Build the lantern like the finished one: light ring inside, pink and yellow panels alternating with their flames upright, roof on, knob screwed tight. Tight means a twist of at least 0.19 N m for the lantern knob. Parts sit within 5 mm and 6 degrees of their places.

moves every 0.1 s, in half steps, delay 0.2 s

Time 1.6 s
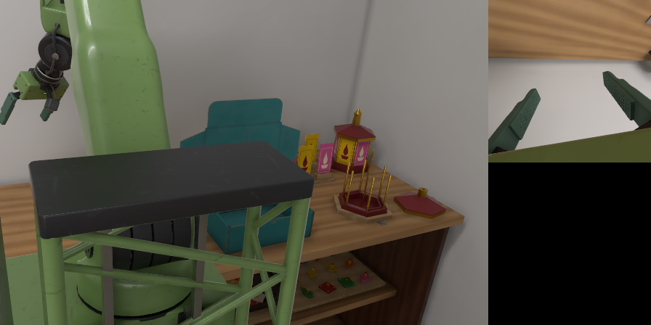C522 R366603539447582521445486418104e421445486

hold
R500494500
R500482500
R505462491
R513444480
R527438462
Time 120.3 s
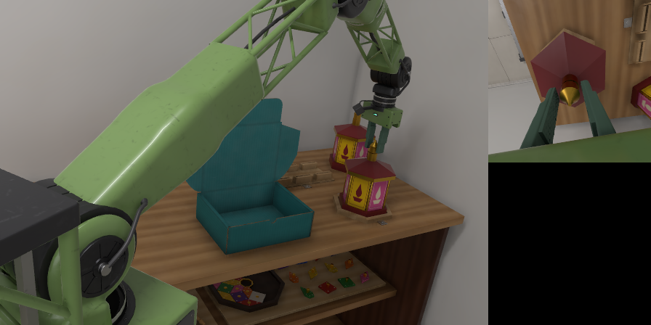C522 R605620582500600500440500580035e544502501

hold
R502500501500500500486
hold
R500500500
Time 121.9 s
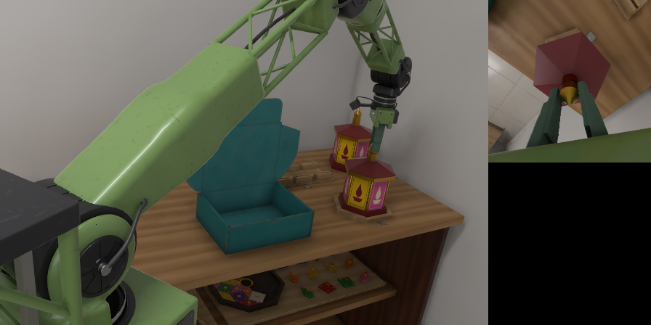C522 R606620582500600500516500599026e544503501

R499500502500582500500
R499500502500582500500
R500500500500582500500
R500500500500582500500
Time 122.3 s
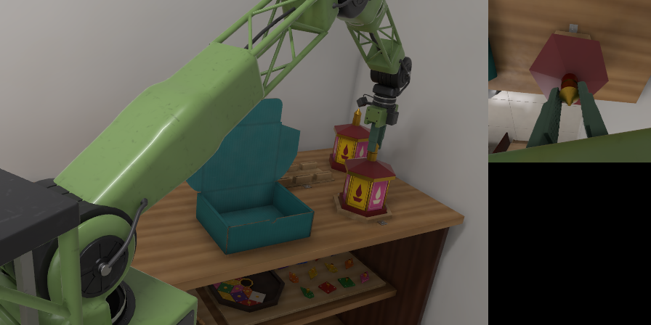C522 R606620582500600500571500571026e544503501

R500500500500582500500
R499500502500582500500
R501500503500582500500
R502500501500582500500
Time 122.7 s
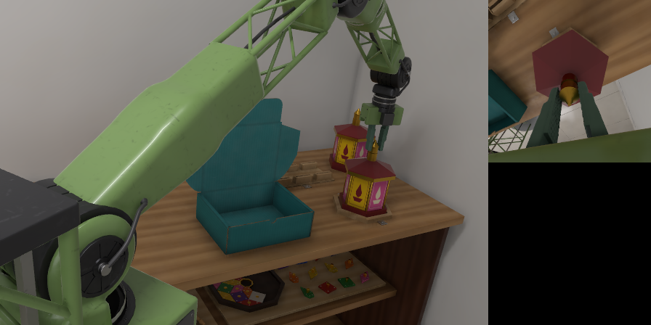C522 R605620582500600500599500516026e544502501

R500500500500582500500
R500500500500582500500
R502500501500582500500
R502500501500582500500
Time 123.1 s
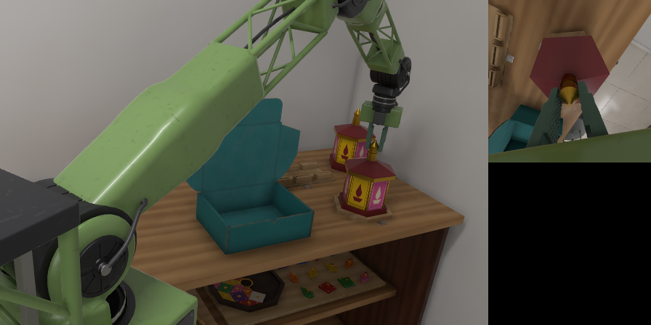C522 R605620582500600500590500456026e544502501

R500500500500582500500
R500500500500582500500
R502500501500582500500
R502500501500582500500
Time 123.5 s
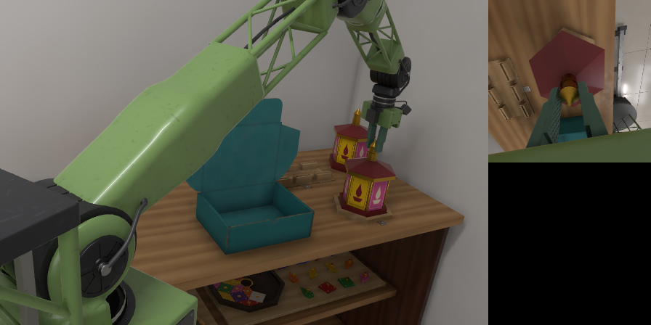C522 R605620582500600500547500412026e544502501

R502500501500582500500
R502500501500580500500
R500500500500580500500
R500500500500582500500
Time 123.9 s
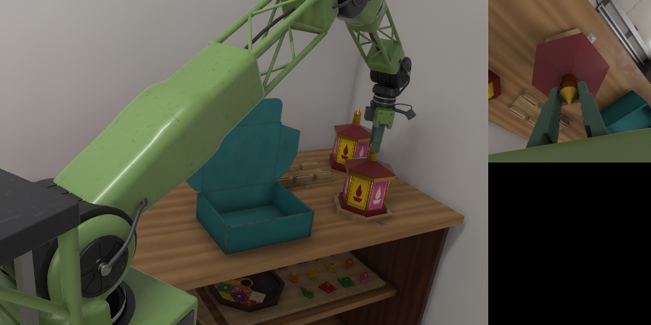C522 R605620582500600500487500401026e544503501

R501500498500582500500
R503500499500582500500
R503500499500582500500
R500500500500582500500
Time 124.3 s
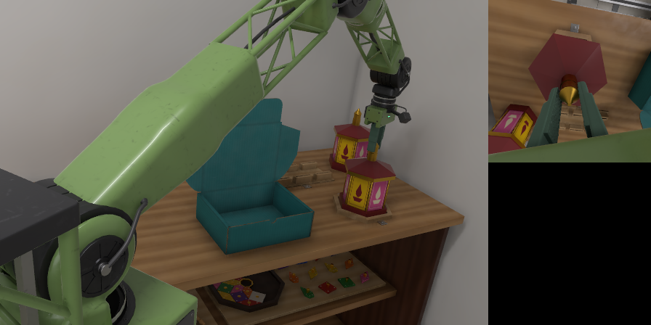C522 R605620582500600500432500426026e544502501

R501500498500582500500
R501500498500582500500
R501500498499582502500
R500500500497582501500
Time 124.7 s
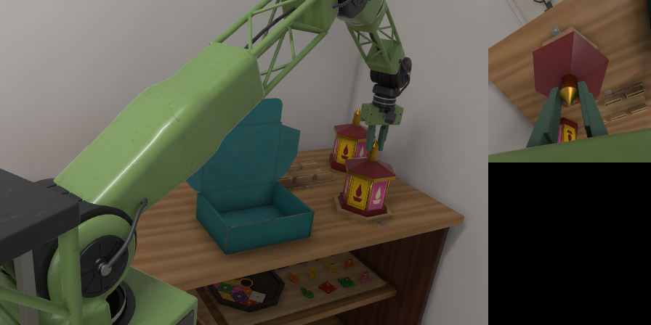C522 R605621582500600501402500479026e544502501

R500500500498582499500
R500500500500558500500
R501500498500524500500
hold
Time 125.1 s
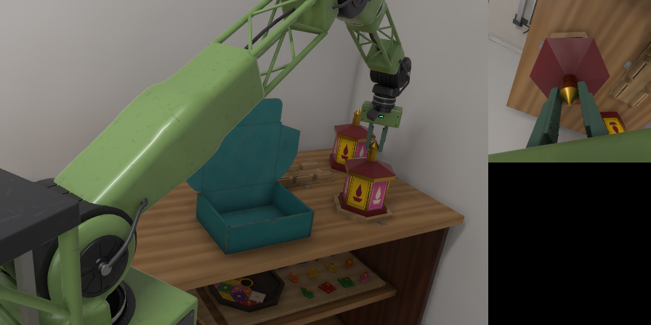C522 R606621582500600500408500538026e544503501

R500500500500500500500
R500500500500500500510
R500500500500500500509
hold
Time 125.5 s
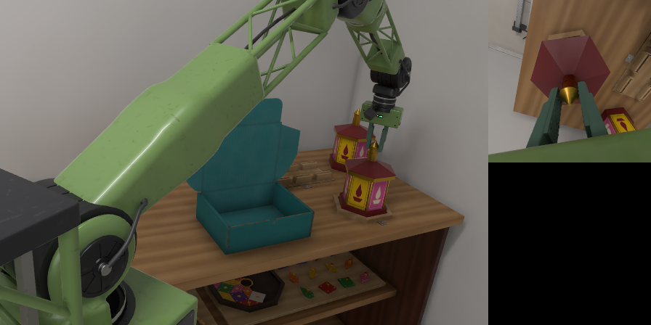C522 R606621582500600500410500543026e544503501

hold
R500500500500498500500
R500500500500474500500
R500500500500442500500
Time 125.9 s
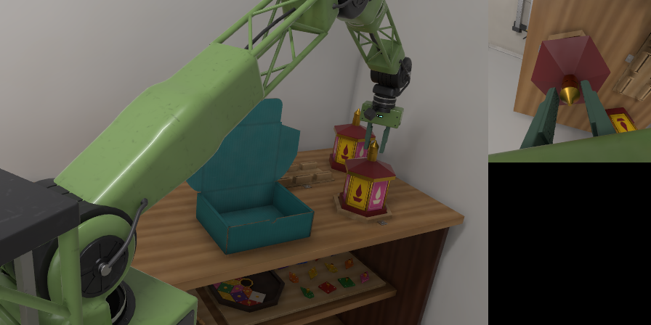C522 R606621582500600500410500543035e544503501

R500500500500424500500
R500500500500418500500
R500500500500418500500
R500500500502418501500
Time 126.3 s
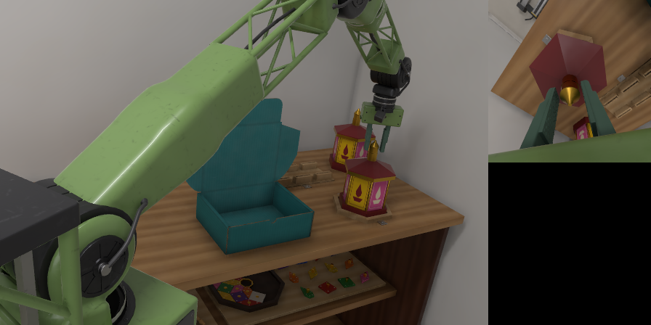C522 R606621582500600500400500500035e544503501

R500500500502418501500
R500500500500418500500
R500500500500418500500
R500500500500418500500
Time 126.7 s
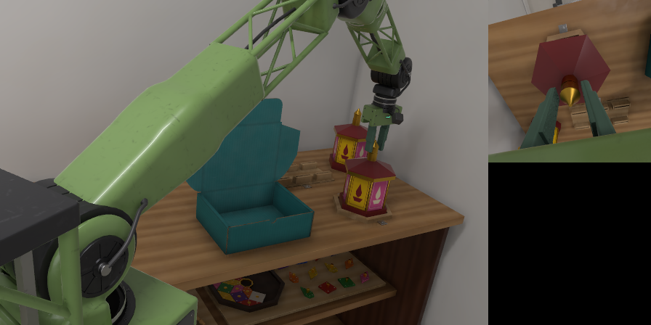C522 R606621582500600500419500442035e544503501

R501500498500418500500
R500500500500418500500
R500500500500420500500
R500500500500420500500
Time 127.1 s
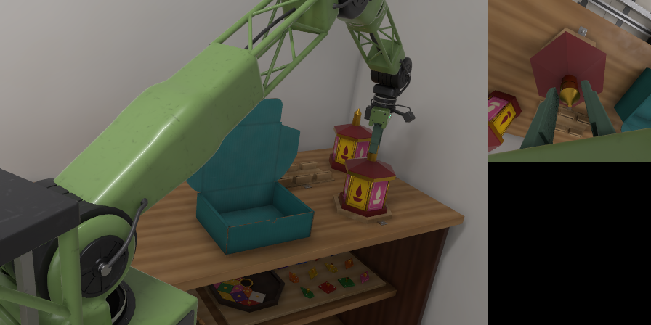C522 R606621582500600500468500405035e544503501

R499500502500418500500
R500500500500418500500
R500500500500418500500
R500500500502418501500
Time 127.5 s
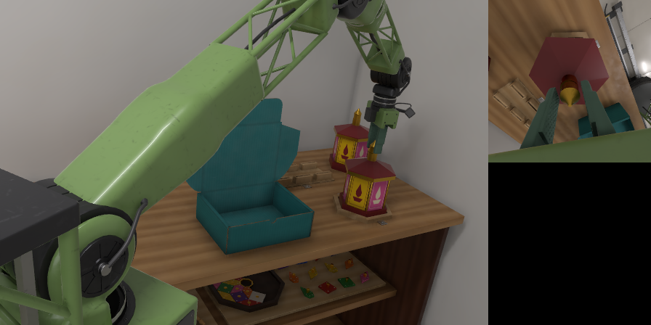C522 R606621582500600500528500404035e544503501

R500500500502418501500
R500500500500418500500
R500500500500418500500
R500500500500418500500
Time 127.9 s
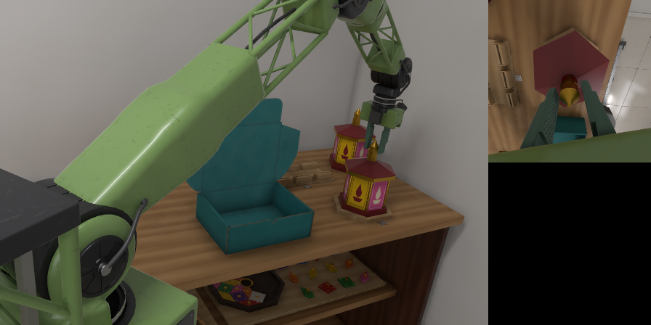C522 R606621582499600500579501439035e544503501

R501500498501418498500
R500500500501418498500
R500500500500418500500
R500500500500420500500
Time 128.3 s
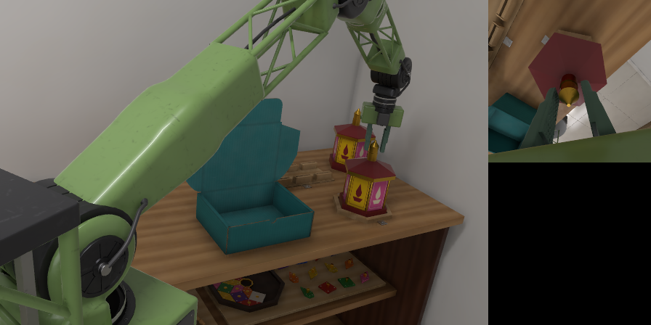C522 R606621582500600500600500496035e544503501

R500500500500420500500
R498500499500418500500
R500500500500418500500
R500500500500418500500
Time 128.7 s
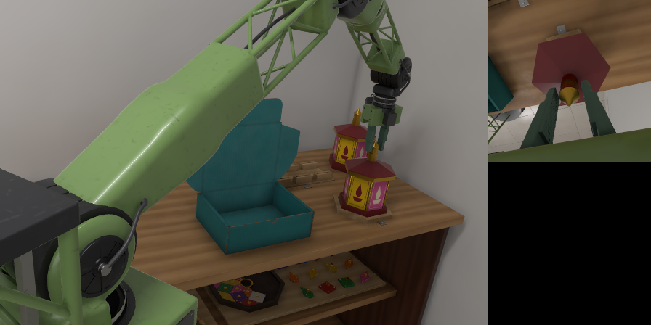C522 R606621582500600500584500555035e544503501

R500500500500418500500
R500500500500418500500
R500500500500418500500
R500500500500418500500
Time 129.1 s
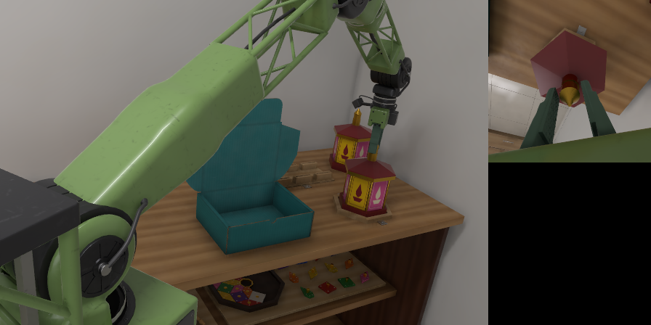C522 R606621582500600500536500593035e544503501

R500500500500418500500
R500500500500418500500
R500500500502418501500
R500500500502422501500
